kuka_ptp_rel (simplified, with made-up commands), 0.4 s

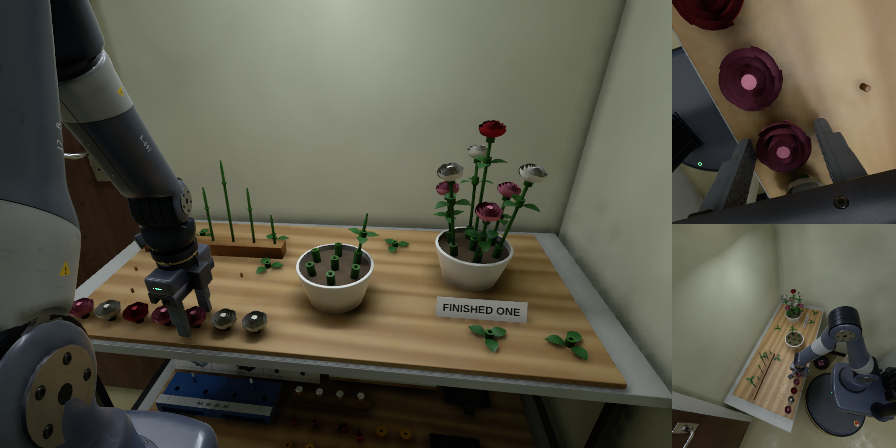R joints -1 37 115 0 28 106, 385 8 33, 0 0 -100, 97 -26 0, 53. Torso joints 523. Base. Camera -108 -255 477, 88 1 -48, -1 -100 -4

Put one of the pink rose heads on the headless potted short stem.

PTP_REL {A1 -0.01, A2 -0.05, A3 0.05, A4 -0.04, A5 0.04, A6 0.29}
GRIP(31.8)
